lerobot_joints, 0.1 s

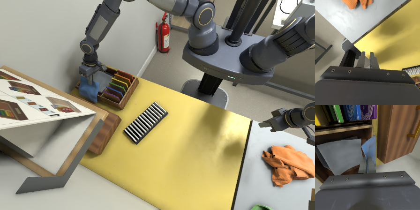R joints 43 47 -13 71 24 26 -160, 489 -643 103, 42 -16 -90, 91 1 42, 4. L joints -16 33 -37 117 15 39 20, 370 248 152, -9 -19 -98, 75 -66 7, 14. Torso joints 584. Base. Camera 740 -70 801, -36 -21 -91, -43 90 -4
{"right_j1.pos": 42.6, "right_j2.pos": 46.5, "right_j3.pos": -13.3, "right_j4.pos": 71.5, "right_j5.pos": 24.0, "right_j6.pos": 26.0, "right_j7.pos": -159.7, "right_grip.pos": 4, "left_j1.pos": -16.3, "left_j2.pos": 32.6, "left_j3.pos": -37.4, "left_j4.pos": 117.2, "left_j5.pos": 14.9, "left_j6.pos": 39.0, "left_j7.pos": 20.3, "left_grip.pos": 13, "t1.pos": 584.3, "forward.pos": 0.0, "left.pos": 0.0, "turn_left.pos": 0.0}

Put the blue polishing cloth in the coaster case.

{"right_j1.pos": 46.0, "right_j2.pos": 46.1, "right_j3.pos": -9.1, "right_j4.pos": 73.0, "right_j5.pos": 21.9, "right_j6.pos": 24.2, "right_j7.pos": -160.2, "right_grip.pos": 5, "left_j1.pos": -16.4, "left_j2.pos": 32.5, "left_j3.pos": -37.5, "left_j4.pos": 117.2, "left_j5.pos": 14.9, "left_j6.pos": 39.0, "left_j7.pos": 20.4, "left_grip.pos": 13, "t1.pos": 583.6, "forward.pos": 0.1, "left.pos": 0.0, "turn_left.pos": 0.0}
